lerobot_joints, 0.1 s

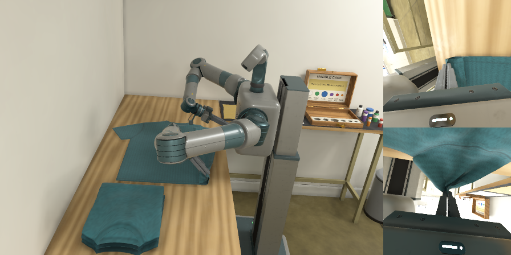R joints 98 55 -125 141 -46 86 -111, 150 -280 90, -90 -5 -43, 6 -100 0, 4. L joints 100 45 -114 136 -56 75 -9, 256 191 57, -65 -4 -76, 75 4 -65, 2. Torso joints 601. Base. Camera 294 1627 977, 3 -90 -44, -100 -6 6
{"right_j1.pos": 97.6, "right_j2.pos": 55.0, "right_j3.pos": -124.6, "right_j4.pos": 140.7, "right_j5.pos": -45.6, "right_j6.pos": 85.7, "right_j7.pos": -111.1, "right_grip.pos": 3, "left_j1.pos": 99.5, "left_j2.pos": 45.1, "left_j3.pos": -114.2, "left_j4.pos": 135.8, "left_j5.pos": -55.5, "left_j6.pos": 74.8, "left_j7.pos": -8.7, "left_grip.pos": 2, "t1.pos": 601.1, "forward.pos": 0.0, "left.pos": 0.0, "turn_left.pos": 0.0}

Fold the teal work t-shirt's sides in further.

{"right_j1.pos": 97.2, "right_j2.pos": 54.9, "right_j3.pos": -124.7, "right_j4.pos": 140.8, "right_j5.pos": -45.6, "right_j6.pos": 85.5, "right_j7.pos": -111.0, "right_grip.pos": 2, "left_j1.pos": 99.4, "left_j2.pos": 45.1, "left_j3.pos": -114.2, "left_j4.pos": 135.8, "left_j5.pos": -55.4, "left_j6.pos": 74.8, "left_j7.pos": -8.7, "left_grip.pos": 0, "t1.pos": 601.1, "forward.pos": -0.1, "left.pos": 0.0, "turn_left.pos": 0.0}
